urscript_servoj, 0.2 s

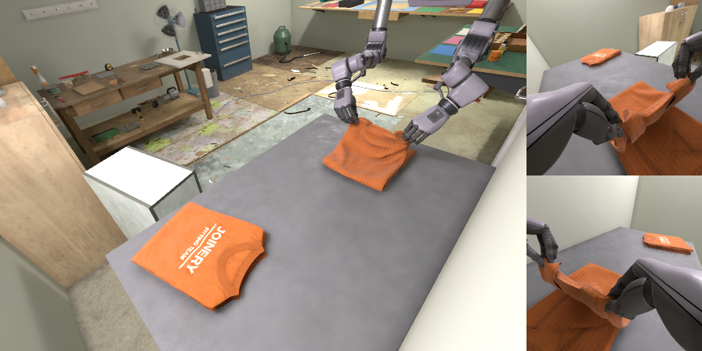R joints 16 -3 88 24 -66 6, 581 -147 146, -1 50 -87, 100 3 0, 1, tips 15 37 126, 21 53 126, 5 53 127, -11 48 122, -28 48 109. L joints 34 -9 62 27 -69 -18, 626 59 146, -18 -37 -91, -90 44 0, 1, tips 15 -38 125, 21 -54 127, 5 -54 127, -11 -48 122, -28 -48 110. Torso joints 610. Base. Camera 1584 106 696, -61 -47 -64, -54 84 -10
servoj([0.2823, -0.0484, 1.5287, 0.4247, -1.1468, 0.1090]) # right
rq_move(253) # right
set_thumb([0.015, 0.037, 0.126]) # right
set_index([0.021, 0.053, 0.126]) # right
set_middle([0.005, 0.053, 0.127]) # right
set_ring([-0.011, 0.048, 0.122]) # right
set_little([-0.028, 0.048, 0.109]) # right
servoj([0.5998, -0.1645, 1.0739, 0.4639, -1.2064, -0.3138]) # left
rq_move(252) # left
set_thumb([0.015, -0.038, 0.125]) # left
set_index([0.021, -0.054, 0.127]) # left
set_middle([0.005, -0.054, 0.127]) # left
set_ring([-0.011, -0.048, 0.122]) # left
set_little([-0.028, -0.048, 0.110]) # left
set_torso([0.610])
set_base([0.000, 0.000, 0.0000])

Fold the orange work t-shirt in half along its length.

servoj([0.2371, -0.0777, 1.5365, 0.3673, -1.1163, 0.0822]) # right
rq_move(255) # right
set_thumb([0.023, 0.087, 0.095]) # right
set_index([0.019, 0.023, 0.111]) # right
set_middle([0.005, 0.037, 0.118]) # right
set_ring([-0.010, 0.048, 0.122]) # right
servoj([0.5398, -0.1707, 1.1152, 0.4356, -1.1800, -0.3291]) # left
rq_move(255) # left
set_thumb([0.022, -0.086, 0.095]) # left
set_index([0.019, -0.025, 0.111]) # left
set_middle([0.005, -0.036, 0.118]) # left
set_ring([-0.011, -0.047, 0.121]) # left
set_little([-0.028, -0.049, 0.109]) # left
